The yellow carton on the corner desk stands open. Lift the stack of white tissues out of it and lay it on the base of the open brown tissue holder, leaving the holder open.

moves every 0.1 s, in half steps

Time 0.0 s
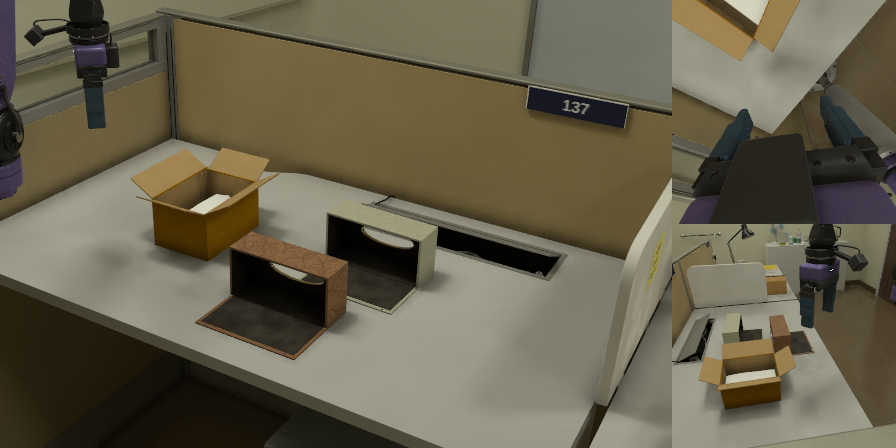C527 R401640623500600500526500403094e384548567

R500500500500500500486
R509506507500496500500
R525514519500488500500
R543524532500480500500
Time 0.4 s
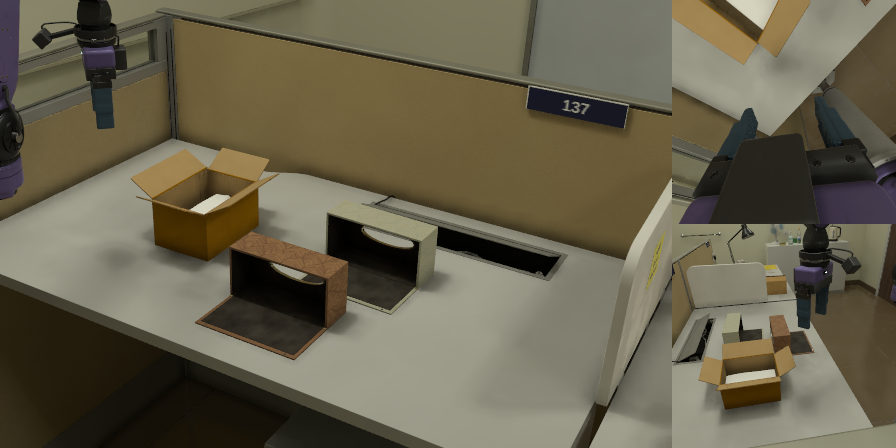C527 R404642625500600500532500405080e386549570

R561534544500472500500
R572542552500466500500
R574544554500464500500
R574546554502464500500
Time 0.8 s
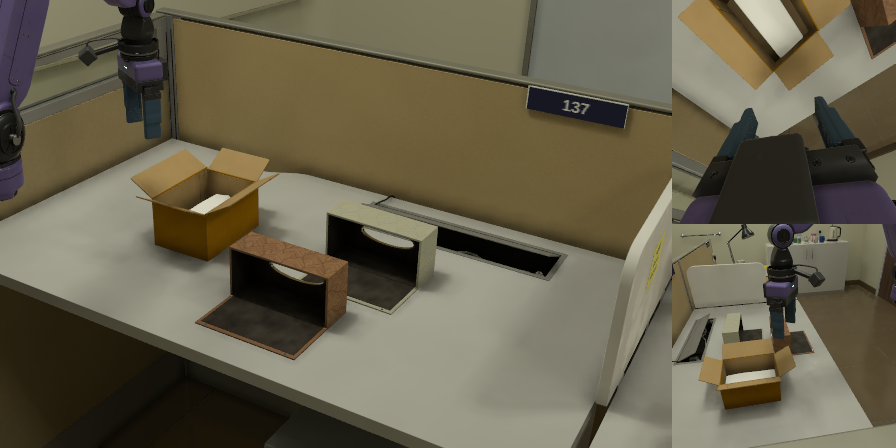C527 R420651637499600499555500417080e395556584

R575550556502464498500
R570554555502464498500
R568558551502462500500
R563564546502464500500
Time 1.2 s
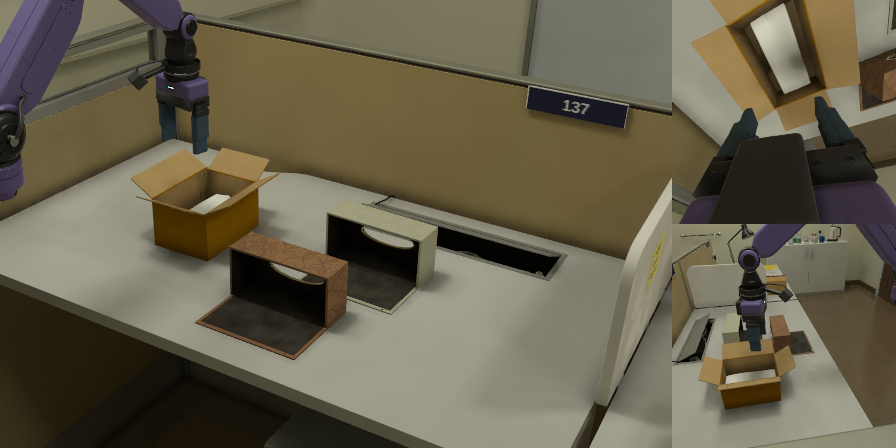C527 R436664648499600500576501435080e407569597

R552570541500466498500
R536564529500470498500
R518550516502478500500
R507530507502488500500
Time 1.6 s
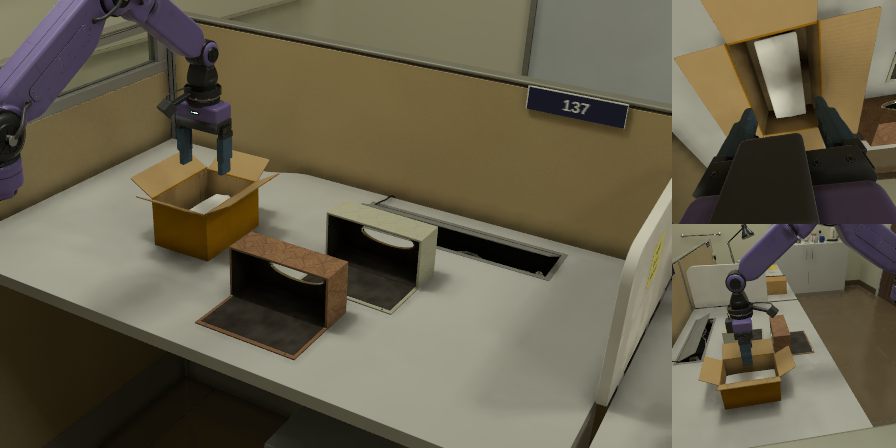C527 R442677653499600500588501452080e413581605

R502512502
hold
hold
R500516500
R500538500
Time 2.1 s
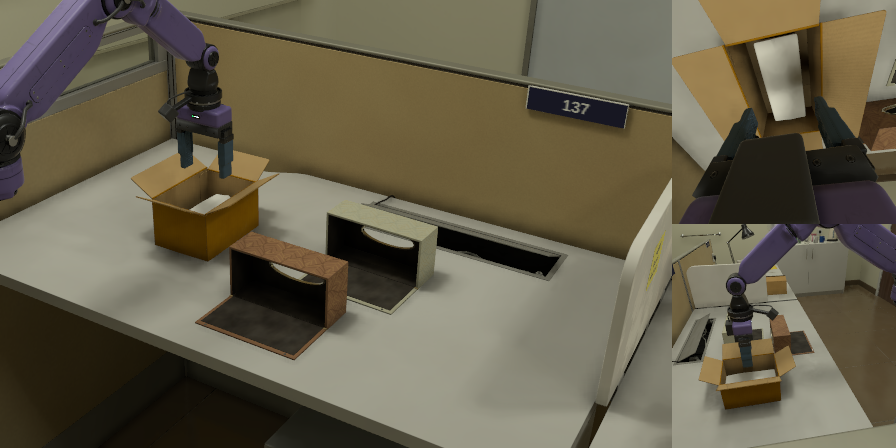C527 R443679654500600500588500452080e414583606

R502562500
R502578500
R500584500
R500582502
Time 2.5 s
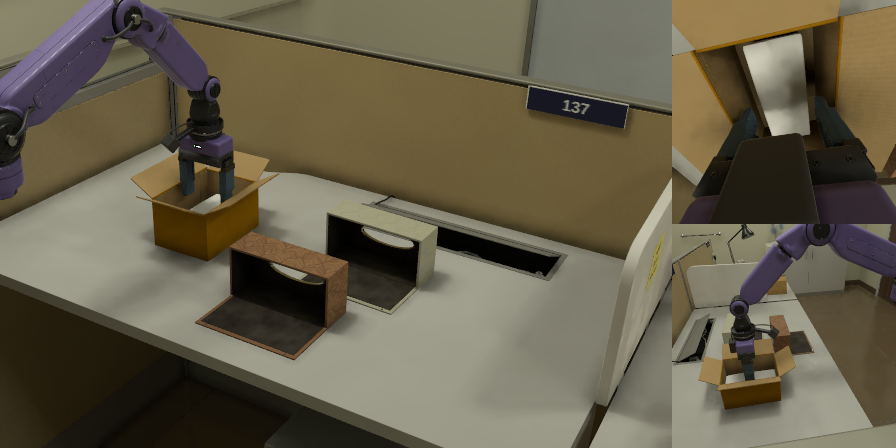C527 R443695653500600500588500452080e417593610

R500566500
R500550500
R500538500
R500528502
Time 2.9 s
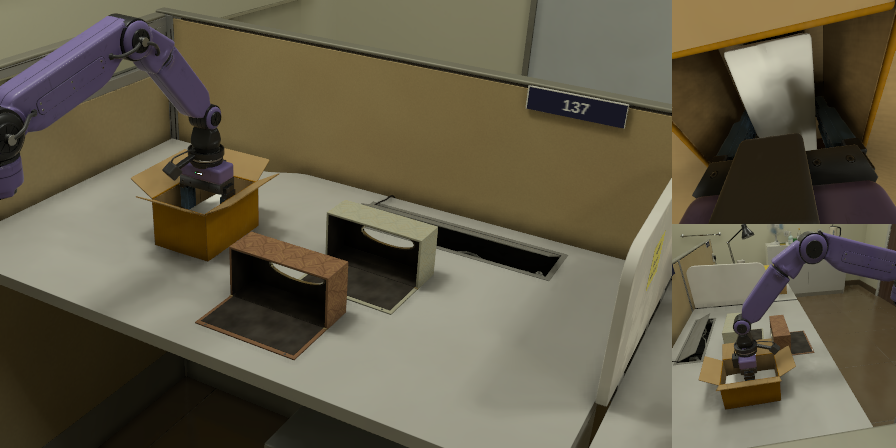C527 R443707653500600500588500452080e418602613

R500514500
R500504500
hold
hold
R500500500500500500482
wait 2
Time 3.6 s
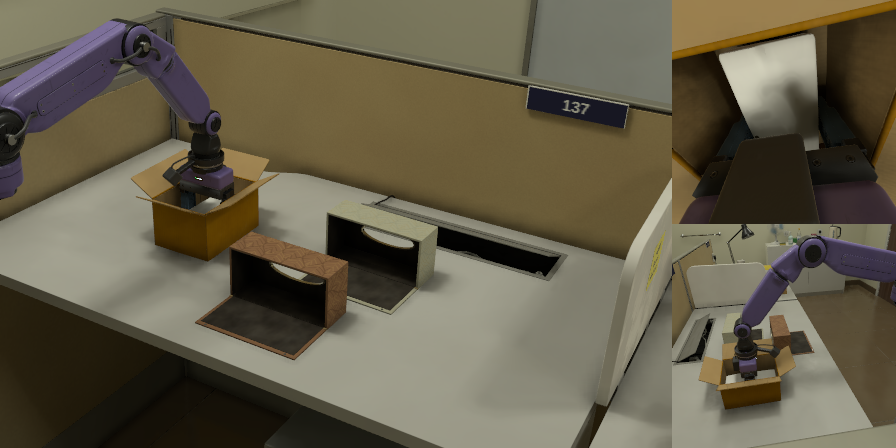C527 R443709654500600500588500452080e418603614

hold
hold
hold
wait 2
R500484500500500500497
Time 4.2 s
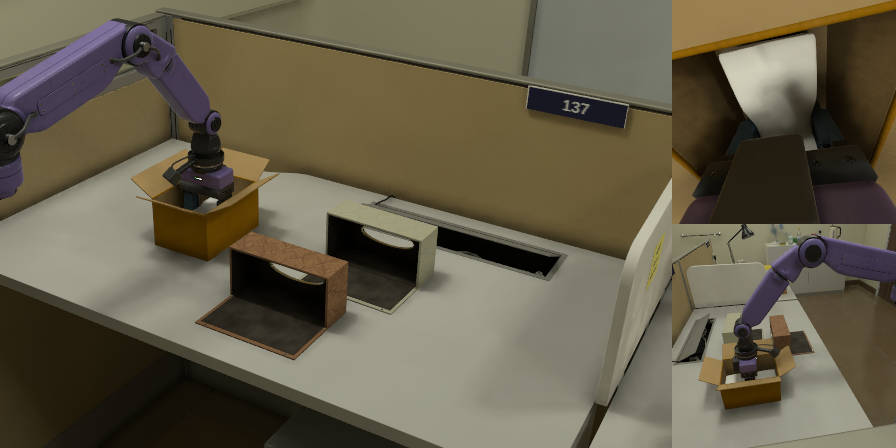C527 R443709654500600500588500452064e418603614

R500466500
R500444500
R500426500500500500497
R500412500
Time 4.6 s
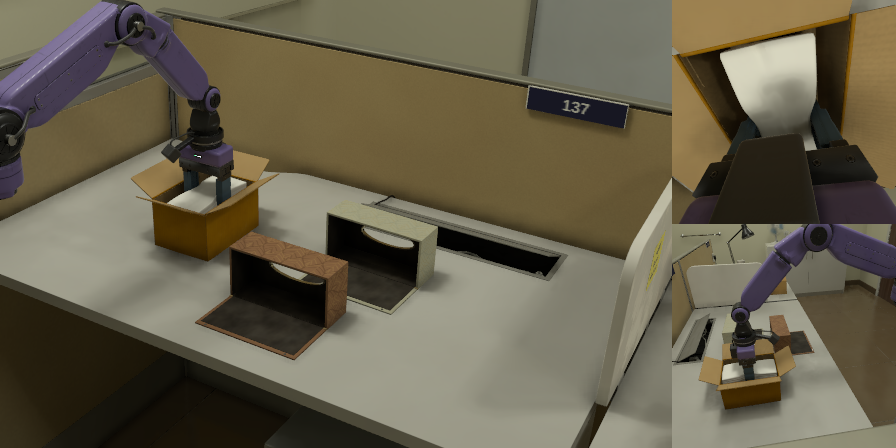C527 R443695654500600500588500452063e417595611

R500404500500500500497
R500406500
R498416498498500500497
R498436500
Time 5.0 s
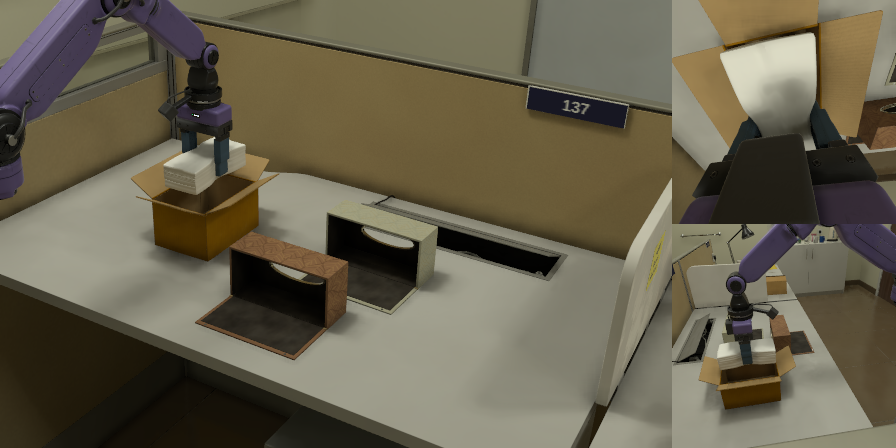C527 R443675653500600500588500452062e414582606

R500456500500500500497
R500478500
R500494500500500500497
hold
R500500500500500500497
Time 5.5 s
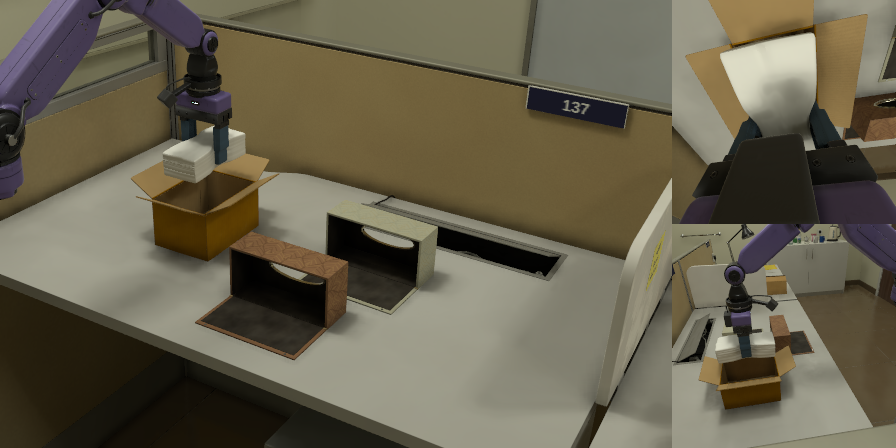C527 R443671653500600500588500452060e412579604

R502500498500502500500
R507500481500510502497
R514500460500520502500
R520500443502530502497
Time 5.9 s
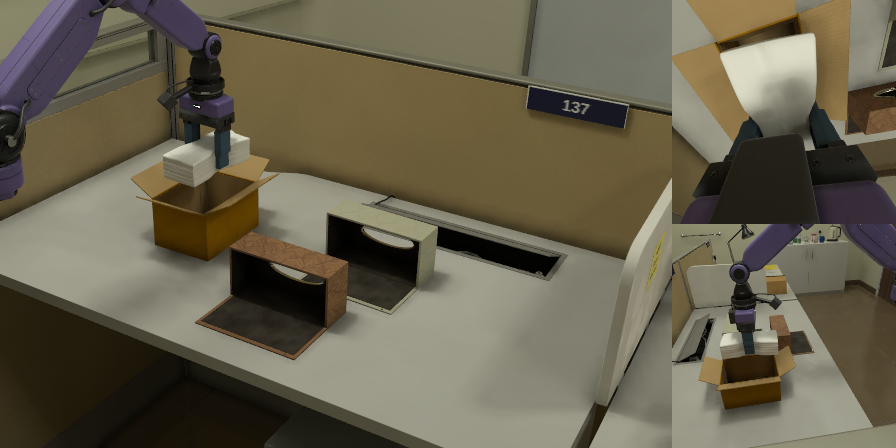C527 R445671647499600501582501443059e414577602

R523500434502534502500
R524500430502536502497
R524500428503536504500
R524500428501536504497
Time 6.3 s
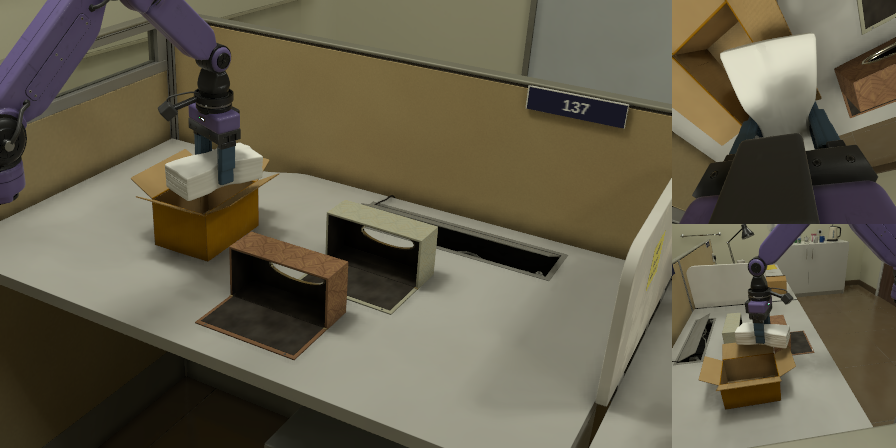C527 R450671632498600503563504423058e417572591

R524500430500536502500
R524500430502538502497
R524500430502538502500
R526498428502536502497e515488447
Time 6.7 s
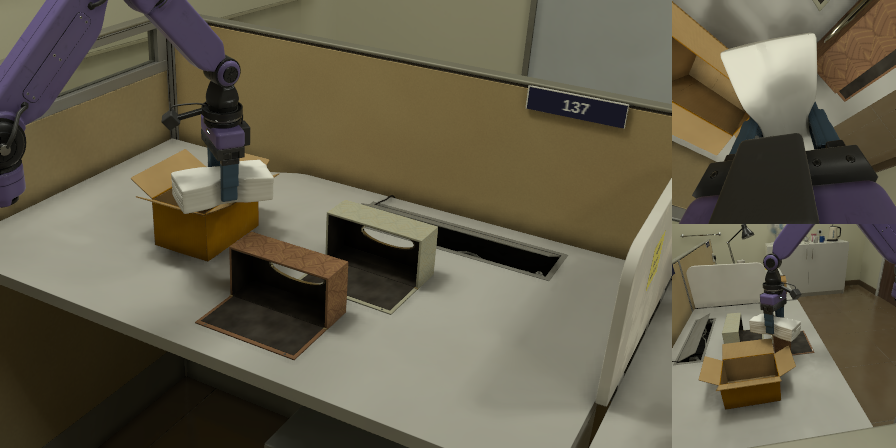C527 R456671616498600505538506408058e421568582

R524498430502534502500e514490445
R524500430502536502497e513488450
R524500430504536499500
R526500428504536499497
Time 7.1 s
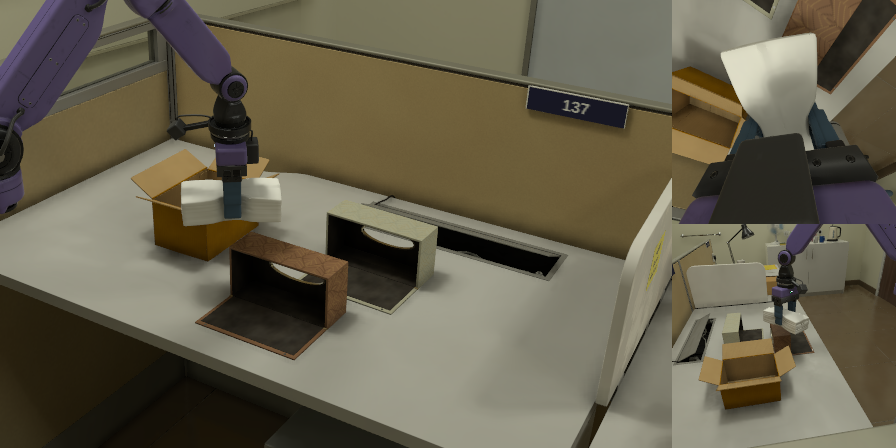C527 R461671600499600509511509401057e423565570

R526500430502536500500
R526500430502536500500
R524500430502536500500
R526504430502536500497
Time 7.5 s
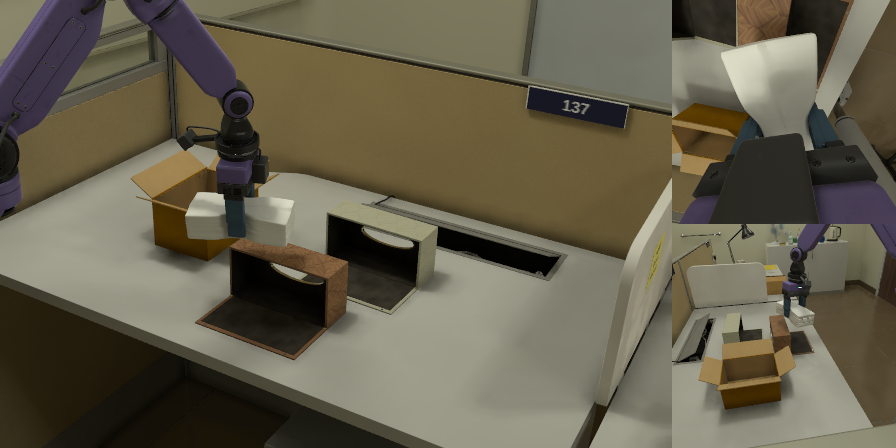C527 R467671584502599510483511402057e426564560

R526508430504536499500
R527518434504538499500
R526528440502536500500
R518534459502530500500
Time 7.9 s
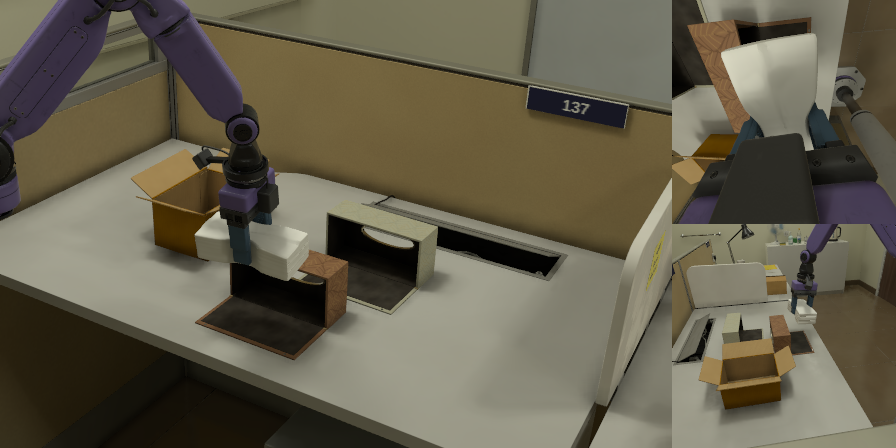C527 R473676570505599512457513411057e430565552

R511534480502522498500
R505520493
R502506498
R500500500500500500500
hold
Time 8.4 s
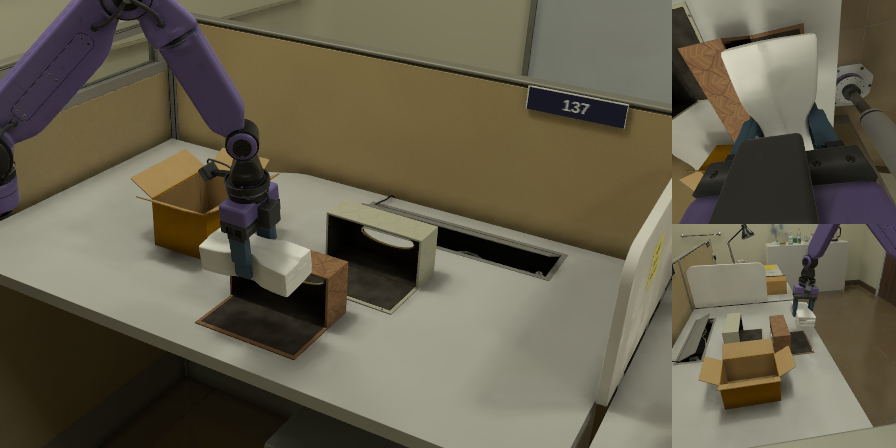C527 R474680569507599512451514414057e433568551

R500502500
R500514502
R503532506
R503554508
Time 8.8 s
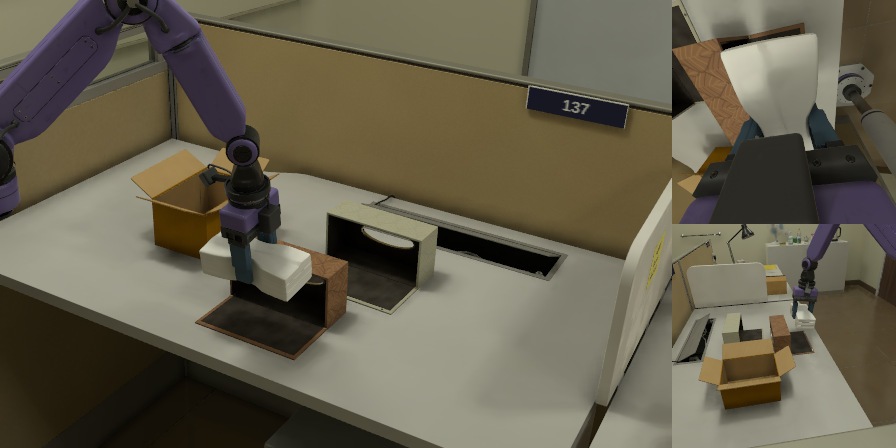C527 R474684569507599512451514414057e435570552

R505570509
R507576509
R505572509
R503556508
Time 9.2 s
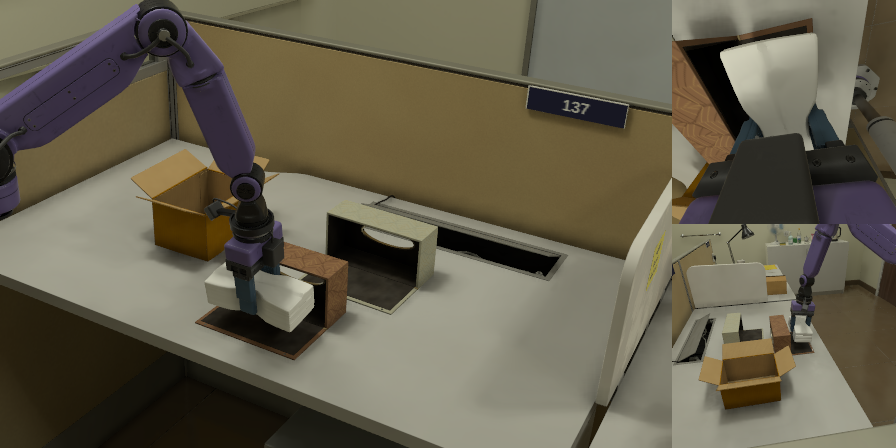C527 R475700571507599512451514414057e444582556

R503540504
R503528504
R503522504
R500514502
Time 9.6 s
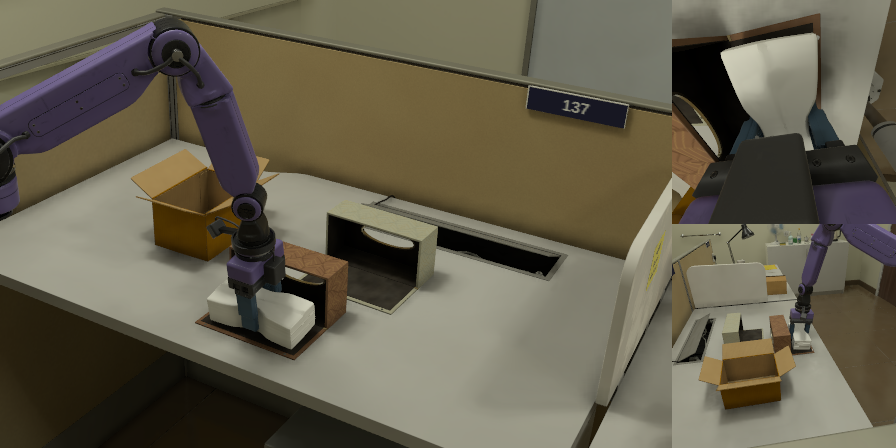C527 R476707572507599512451514414057e447589557

hold
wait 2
R500500500500500500523
hold
hold
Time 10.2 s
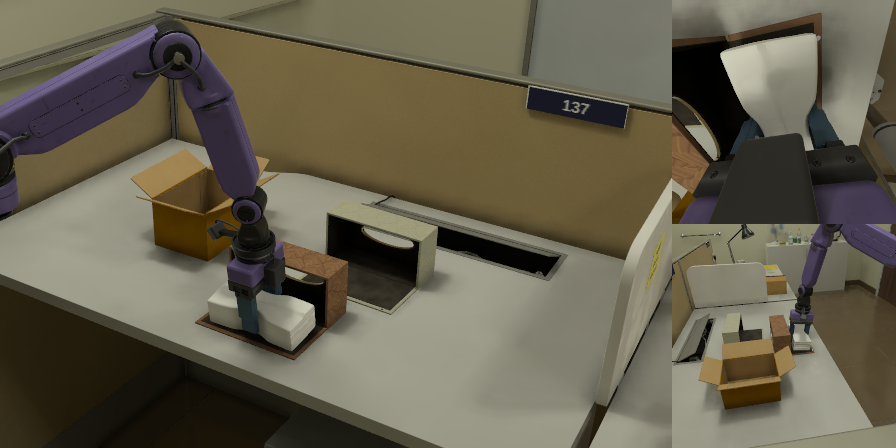C527 R476708572507599512451514414069e447589557

hold
hold
hold
R500492498
R498476498
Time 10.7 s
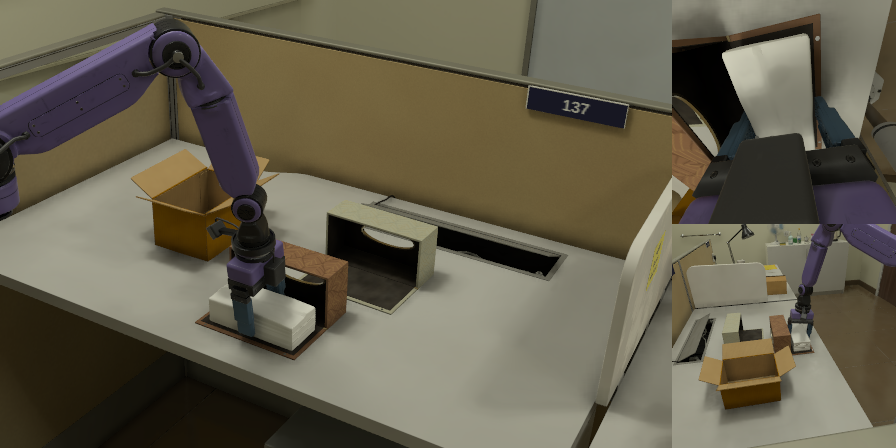C527 R475707572507599512451514414080e447589557

R497458496
R497446494
R495434491
R492418489
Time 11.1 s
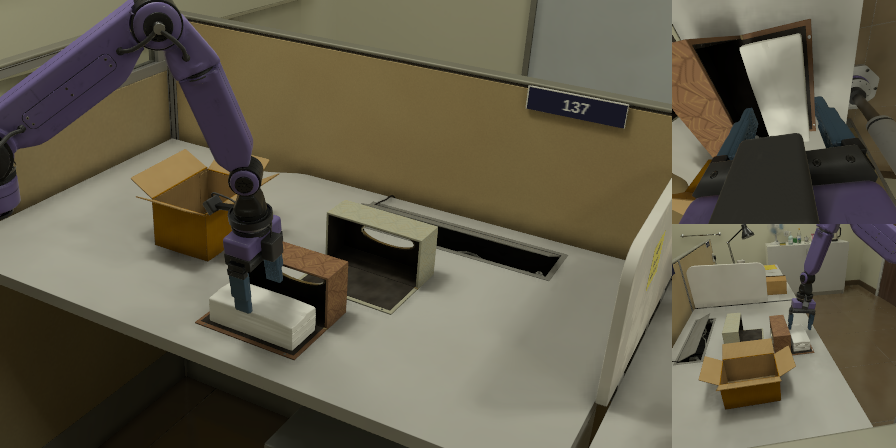C527 R474693571507599512451514414080e442579555

R494412489
R494414489
R495430493
R497450494
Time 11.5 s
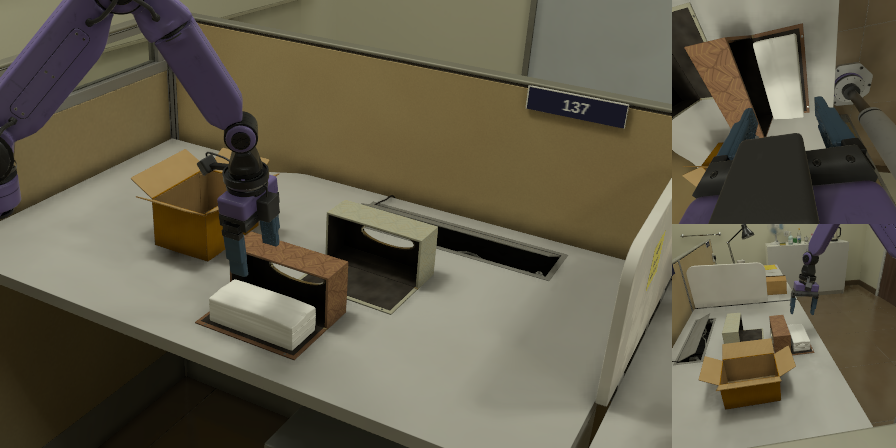C527 R473676569507599512451514414080e431566551

R497472496
R500488498
hold
hold
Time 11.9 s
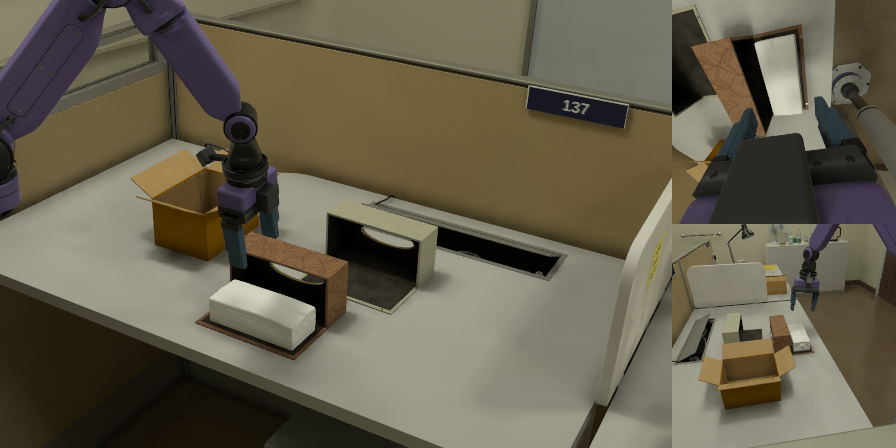C527 R473673568507599512451514414080e429564550

hold
hold
hold
hold
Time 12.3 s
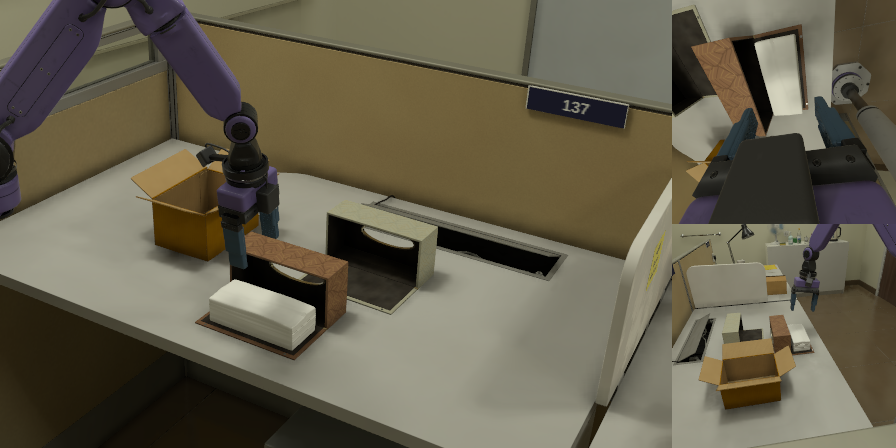C527 R473673568507599512451514414080e429564550

hold
hold
hold
hold
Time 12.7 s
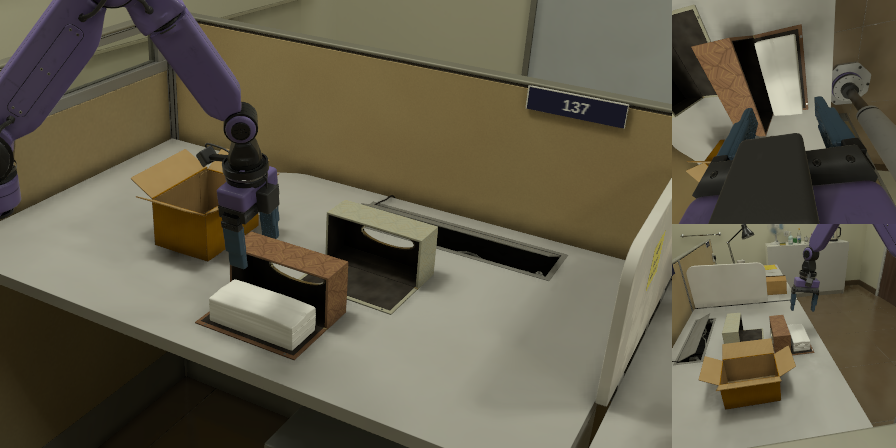C527 R473673568507599512451514414080e429564550

done
